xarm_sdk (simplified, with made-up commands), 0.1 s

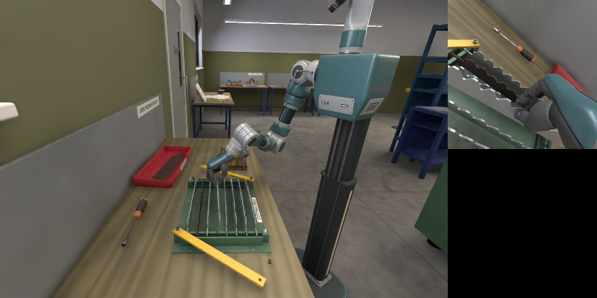R 503 -157 119, -1 -2 -100, 88 -48 0, 0, tips 15 42 124, 24 52 126, 6 53 125, -10 42 56, -22 42 51. Base. Camera 857 453 553, -49 -79 -38, -85 52 2
arm.set_servo_cartesian([503.0, -157.0, 119.2, 180.0, 1.1, 61.3])
arm.set_gripper_position(0)
arm.move_thumb(15.4, 41.5, 123.6)
arm.move_index(24.5, 52.2, 126.0)
arm.move_middle(6.4, 52.7, 124.8)
arm.move_ring(-9.8, 42.5, 55.9)
arm.move_little(-21.9, 41.8, 50.7)
base.move(0.0, 0.0, 0.0)

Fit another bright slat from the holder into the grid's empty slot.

arm.set_servo_cartesian([510.0, -149.6, 97.9, 180.0, 0.7, 61.4])
arm.move_thumb(23.5, 88.2, 89.2)
arm.move_index(16.1, 24.8, 109.7)
arm.move_middle(3.5, 27.9, 107.5)
arm.move_ring(-10.0, 41.9, 56.2)
arm.move_little(-21.1, 41.0, 51.2)
base.move(-0.1, 0.0, 0.0)
